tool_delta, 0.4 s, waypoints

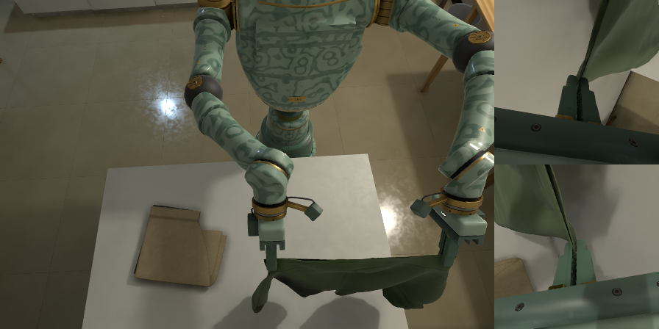R 21 715 128, 1 76 -64, 2 -64 -76, 3. L 379 715 135, 1 76 -65, -1 65 76, 3. Base. Camera 1246, -4 89 45, 100 4 0

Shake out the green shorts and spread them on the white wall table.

R501496505500500500497 L500504505500500500497
